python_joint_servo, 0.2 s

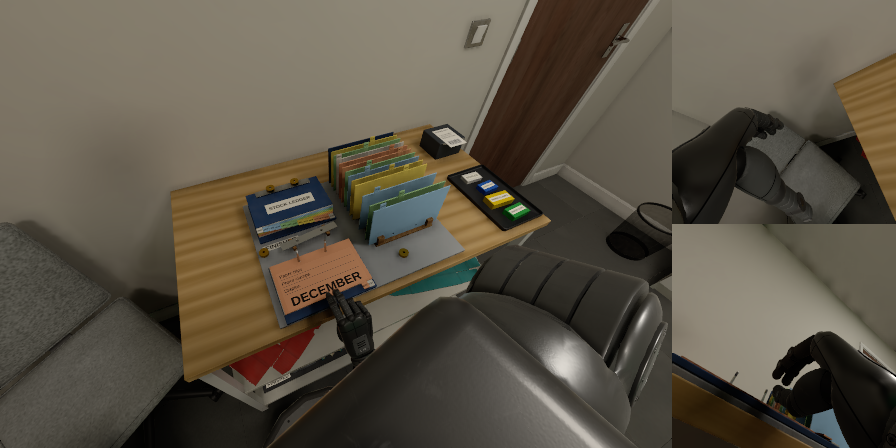R joints -28 13 -24 83 34 80 -33, 275 -215 50, 97 -24 -8, 8 -1 100, 5, tips 14 38 123, 24 57 125, 6 57 125, -11 43 56, -22 42 51. L joints 86 34 -50 97 58 -106 47, 523 174 441, 0 0 -100, -100 0 0, 96, tips 15 12 123, 21 -106 124, 4 -106 125, -13 -107 122, -28 -104 102. Torso joints 375. Base. Head -38 50. Camera 51 -47 662, 50 -40 -77, -62 -79 0
right.servo_j([-0.489, 0.224, -0.424, 1.445, 0.587, 1.398, -0.570])
right.gripper.move(0.005)
right.move_thumb(0.014, 0.038, 0.123)
right.move_index(0.024, 0.057, 0.125)
right.move_middle(0.006, 0.057, 0.125)
right.move_ring(-0.011, 0.043, 0.056)
right.move_little(-0.022, 0.042, 0.051)
left.servo_j([1.508, 0.586, -0.875, 1.693, 1.006, -1.847, 0.819])
left.gripper.move(0.096)
left.move_thumb(0.015, 0.012, 0.123)
left.move_index(0.021, -0.106, 0.124)
left.move_middle(0.004, -0.106, 0.125)
left.move_ring(-0.013, -0.107, 0.122)
left.move_little(-0.028, -0.104, 0.102)
torso.move(0.375)
base.move(0.000, 0.000, 0.000)
head.move(-0.664, 0.873)

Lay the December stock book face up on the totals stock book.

right.servo_j([-0.537, 0.237, -0.420, 1.531, 0.584, 1.372, -0.596])
right.gripper.move(0.006)
right.move_thumb(0.014, 0.037, 0.124)
right.move_index(0.024, 0.058, 0.125)
right.move_middle(0.006, 0.058, 0.125)
right.move_ring(-0.010, 0.039, 0.060)
right.move_little(-0.021, 0.039, 0.054)
